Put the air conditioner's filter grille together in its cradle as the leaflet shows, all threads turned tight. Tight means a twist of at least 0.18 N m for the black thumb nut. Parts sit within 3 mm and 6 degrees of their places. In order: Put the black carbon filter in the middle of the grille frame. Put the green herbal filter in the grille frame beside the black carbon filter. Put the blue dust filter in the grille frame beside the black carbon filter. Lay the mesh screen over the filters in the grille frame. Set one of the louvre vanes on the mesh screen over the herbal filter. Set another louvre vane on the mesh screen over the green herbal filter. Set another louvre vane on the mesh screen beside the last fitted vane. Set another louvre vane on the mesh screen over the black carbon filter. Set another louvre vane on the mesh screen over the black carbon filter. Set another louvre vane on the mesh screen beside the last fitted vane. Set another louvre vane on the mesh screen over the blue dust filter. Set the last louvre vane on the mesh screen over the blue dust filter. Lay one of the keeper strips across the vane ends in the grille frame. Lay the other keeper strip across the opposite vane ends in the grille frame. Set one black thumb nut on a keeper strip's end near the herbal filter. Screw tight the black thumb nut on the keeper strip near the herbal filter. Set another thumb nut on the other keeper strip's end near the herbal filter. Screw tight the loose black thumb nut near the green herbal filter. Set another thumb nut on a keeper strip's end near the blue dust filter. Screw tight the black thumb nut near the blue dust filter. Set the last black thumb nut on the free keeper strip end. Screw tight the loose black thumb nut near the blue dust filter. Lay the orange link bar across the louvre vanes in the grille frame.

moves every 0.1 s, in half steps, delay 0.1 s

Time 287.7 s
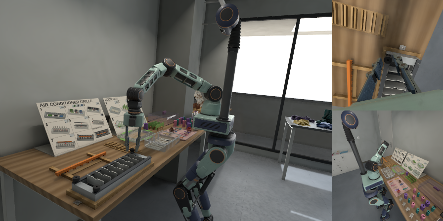C510 R464592478500600500599500511036e500481548

R500500500500386500500e485528521
R498500501500384500500
R500500500501384502500
R500500500501384502500
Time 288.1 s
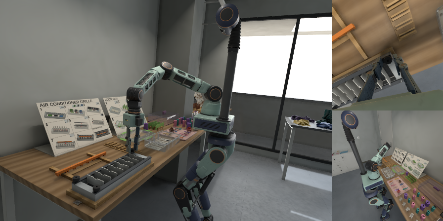C510 R464591479500600500555500583036e497487552

R501500502502384499500e490526513
R498500501500388500500
R500502500500408500500
R502500499501434502464
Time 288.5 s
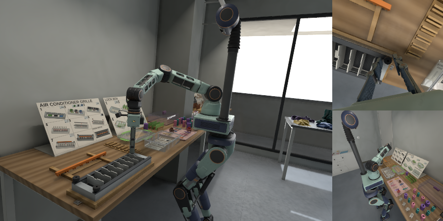C510 R464591479500600500474500597036e495491555

R500500500501464502500e496512506
R500500500500490500500
hold
hold
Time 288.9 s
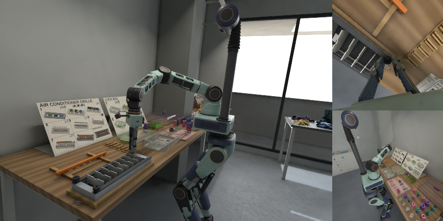C510 R464592479500600500453500588024e494494556

hold
hold
hold
R499500498500524500500
R499500498500552500500
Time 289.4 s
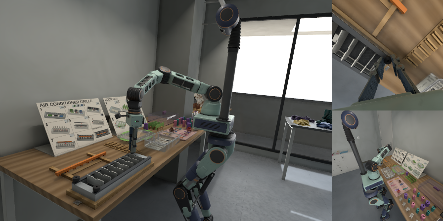C510 R464592479500600500455500589024e494494556

R499500498498582501500
R499500498497606499500
R501500497497616499500e508480492
R501500497499616498500
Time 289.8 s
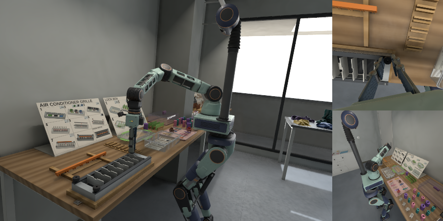C510 R464592479500600500519500598024e496490554

R501500497499618498500
R501500497498616501500
R500500496498618501500e511478485
R500500496498618501500
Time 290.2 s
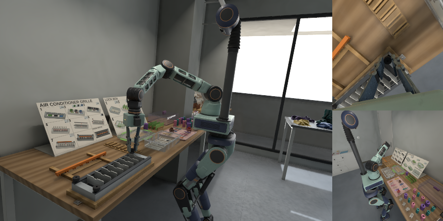C510 R464592479500600500588500547024e498485551

R500500496498616501500
R500500496498616501500
R498500496497618499500e513480479
R498500496497618499500
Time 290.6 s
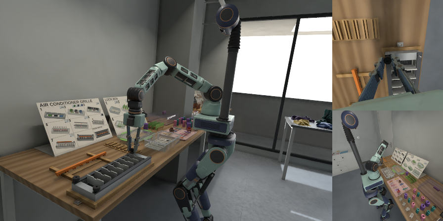C510 R464592479500600500593500463023e501480547

R499500498500618500500
R501502497500618500500
R501502497497620499500e516482476
R501502497497620499500
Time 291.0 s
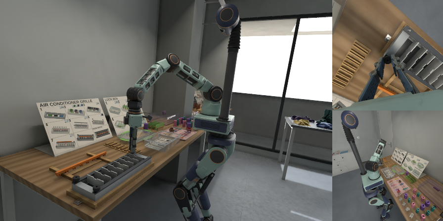C510 R464592479500600500530500405023e505475541

R501502497498618501500
R500502496498614501500
R500502496497616499500e518490475
R500502496497618499500
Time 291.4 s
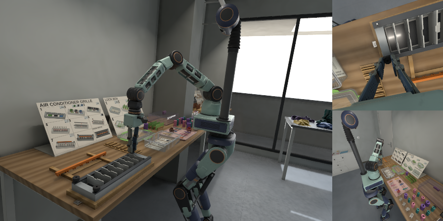C510 R464592479500600501445500416023e509471535

R500502496497616499500
R500502496498616501500
R500502496498618501500e520490470
R500502496498614501500
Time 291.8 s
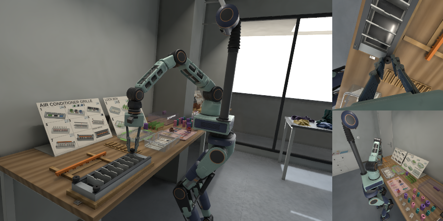C510 R464592479500600500401500490023e513469529

R500502496498592501500
R500502496500568500513
R500502496500534500500
R501502497500512500500
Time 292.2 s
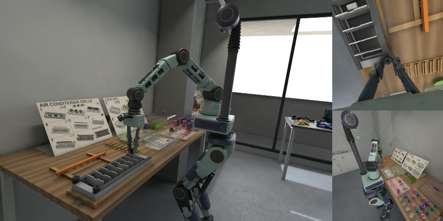C510 R464592478500600500413500549029e517468524

hold
hold
hold
R498500501500474500500
R498500501500446500500
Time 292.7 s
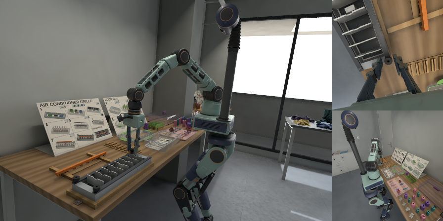C510 R464592478500600500414500551036e517468523

R501500502501418502500
R501500502501396502500
R500500500500384500500
R500500500500384500500
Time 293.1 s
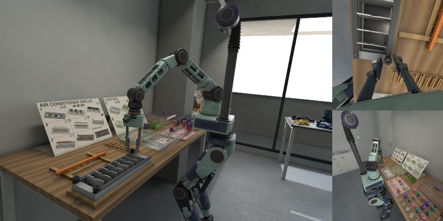C510 R464592479499600500400499494036e515468527

R499500498500384500500
R500500500500386500500e477514533
R498500501500384500500
R498500501500386500500
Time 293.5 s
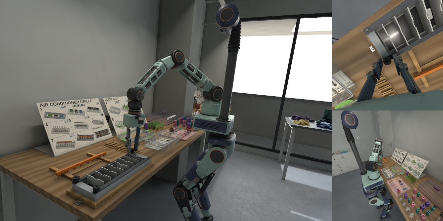C510 R464592478500600500441500419036e510471533

R500500500501382502500
R500500500501382502500e478518531
R500500500500386500500
R501500502502386499500
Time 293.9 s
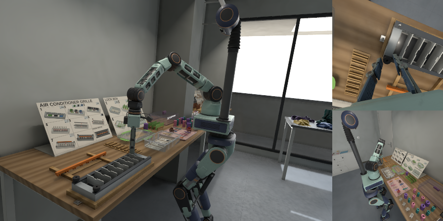C510 R464592478499600500525500403036e506474540

R500500500503386501500
R500500500501382502500
R500502500500382500500e479526528
R500500500500384500500
